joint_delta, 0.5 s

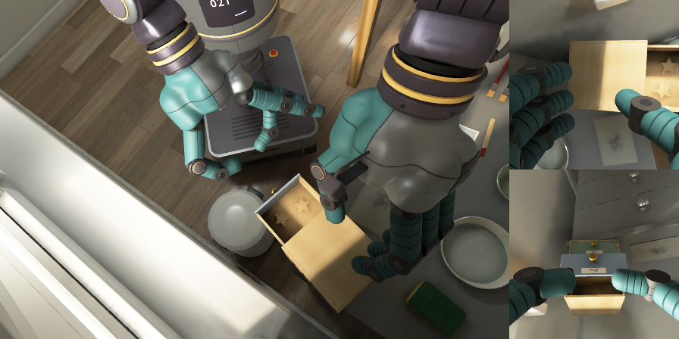R joints -31 40 -25 124 138 8 115, 684 -10 1005, 43 24 -87, -48 88 1, 40, tips 0 -35 208, 37 164 207, 0 32 210, -37 161 210. L joints 28 50 45 89 -61 44 68, 875 139 1088, 36 -22 -90, -83 -52 -20, 52, tips 0 41 232, 37 -38 235, 0 -38 235, -37 -39 235. Torso joints 184. Camera 941 40 1578, -37 -7 -93, 18 97 -15

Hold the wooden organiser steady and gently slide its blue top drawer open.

done
